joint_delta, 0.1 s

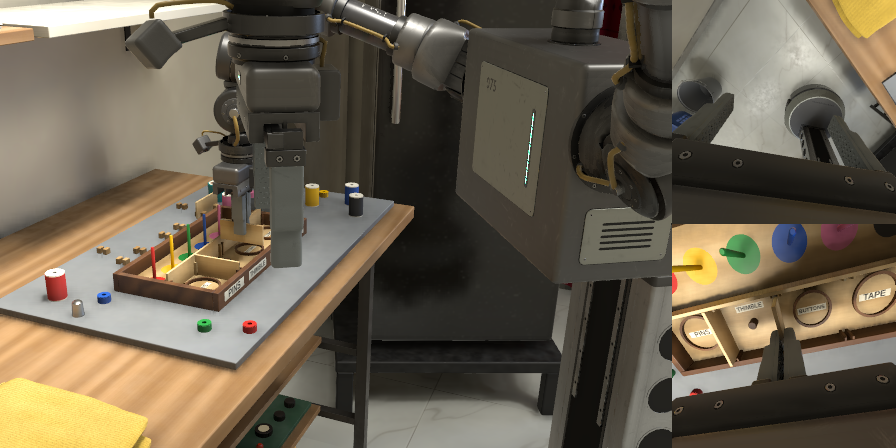R joints 115 36 -124 116 -65 10 17, 478 -273 84, 0 0 -100, -52 -86 0, 3. L joints -29 147 36 89 -82 47 125, 499 405 352, 0 0 -100, 0 -100 0, 110. Torso joints 637. Camera 560 926 549, -19 -91 -36, -98 19 2

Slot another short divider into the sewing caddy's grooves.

R492500498494503493495497
